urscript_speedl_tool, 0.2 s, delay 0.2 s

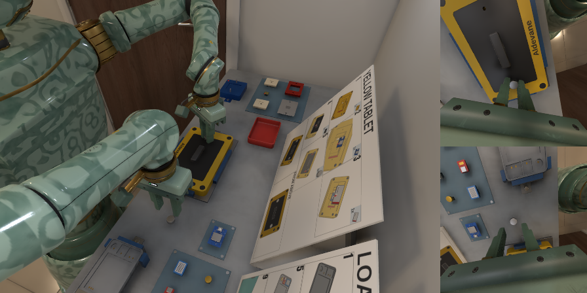R -115 499 325, 0 100 0, -93 0 37, 34. L -40 523 576, -1 100 -1, -59 0 81, 17. Camera 565, 0 70 71, 100 1 0

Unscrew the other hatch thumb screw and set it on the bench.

speedl(in_tool([0.000, 0.000, 0.000, 0.00, 0.00, 0.00]), a=5) # right
rq_move(177) # right
speedl(in_tool([-0.001, -0.003, 0.002, 0.01, 0.02, 2.18]), a=5) # left
rq_move(193) # left
